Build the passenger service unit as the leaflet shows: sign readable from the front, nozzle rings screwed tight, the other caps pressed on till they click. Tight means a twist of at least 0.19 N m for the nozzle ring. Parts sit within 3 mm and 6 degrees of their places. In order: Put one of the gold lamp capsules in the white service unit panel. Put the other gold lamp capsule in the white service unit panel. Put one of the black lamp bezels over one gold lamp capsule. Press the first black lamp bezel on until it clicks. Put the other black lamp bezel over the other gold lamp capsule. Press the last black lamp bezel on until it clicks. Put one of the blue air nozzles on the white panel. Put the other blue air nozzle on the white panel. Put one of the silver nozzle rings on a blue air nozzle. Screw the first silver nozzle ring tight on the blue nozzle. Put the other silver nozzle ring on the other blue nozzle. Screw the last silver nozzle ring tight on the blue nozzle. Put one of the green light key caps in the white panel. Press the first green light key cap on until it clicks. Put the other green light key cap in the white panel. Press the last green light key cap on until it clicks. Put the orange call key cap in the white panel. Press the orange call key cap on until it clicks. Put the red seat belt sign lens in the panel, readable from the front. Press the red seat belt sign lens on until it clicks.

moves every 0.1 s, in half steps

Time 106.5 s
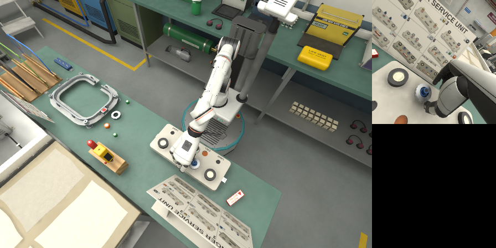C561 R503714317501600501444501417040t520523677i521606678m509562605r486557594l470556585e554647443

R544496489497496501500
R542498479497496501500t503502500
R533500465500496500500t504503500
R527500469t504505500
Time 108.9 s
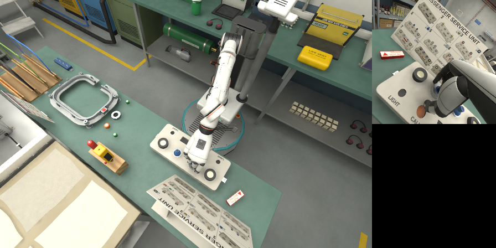C561 R518714319500600499459499409040t523526676i522612678m509562605r486557594l470556585e557645450

R452502507503496499500
R452500520
R459500533500498500500i500495500
R466500532500496500500i500494500
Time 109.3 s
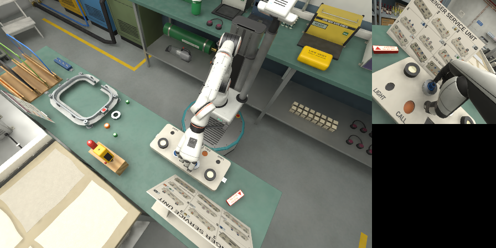C561 R508714322500600500462500407042t521524676i521613678m509562605r486557594l470556585e556645450

R467498485i500493500
R469498437500496500500i500494499
R497502449i500499500
R529500488500496500500i500502500
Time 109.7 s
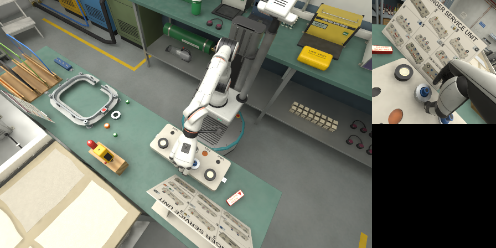C561 R504715315500600501465501406040t519523676i521606678m509562605r486557594l470556585e552647442

R547496501
R547498491497498501500t504502501i500502500
R542498474500496500500t505503501
R532498472500496500500t505505500
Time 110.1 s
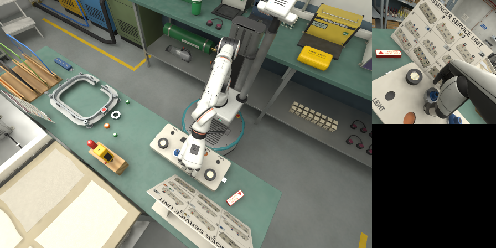C561 R513714312500600500468500405045t520519677i521609678m509562605r486557594l470556585e554647442

R514500503500496500500t503507500
R497498537498496499500t501507499
R479498541498496499500
R471498526t498500500
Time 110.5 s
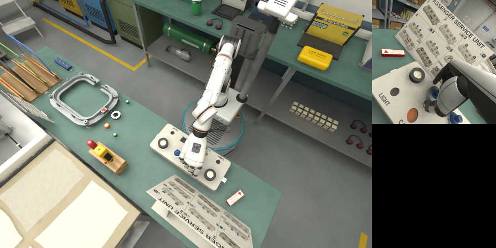C561 R514714315500600500470500405038t523526677i521609678m509562605r486557594l470556585e555646446

R479500510t498498500
hold
hold
hold
Rt500506500i500495500
